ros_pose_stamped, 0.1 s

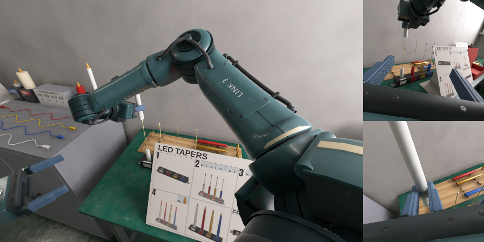R 589 -248 334, 37 -83 -42, -91 -41 0, 17. L 511 41 260, -5 -100 7, -100 5 -5, 110. Base. Head -39 34. Camera 98 -56 613, 64 -52 -56, -63 -78 0
right_pose: {position: {x: 0.5892, y: -0.2482, z: 0.3339}, orientation: {x: 0.707, y: -0.460, z: 0.450, w: 0.292}}
right_gripper: {position: 0.0171}
left_pose: {position: {x: 0.5113, y: 0.0409, z: 0.2605}, orientation: {x: 0.457, y: -0.505, z: 0.518, w: 0.517}}
left_gripper: {position: 0.1100}
base: {forward: 0.0000, left: 0.0000, turn_left: 0.000}
head: {pan: -0.684, tilt: 0.600}

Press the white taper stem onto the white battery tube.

right_pose: {position: {x: 0.5891, y: -0.2493, z: 0.3140}, orientation: {x: 0.707, y: -0.460, z: 0.450, w: 0.292}}
right_gripper: {position: 0.0000}
left_pose: {position: {x: 0.5113, y: 0.0409, z: 0.2605}, orientation: {x: 0.457, y: -0.505, z: 0.518, w: 0.518}}
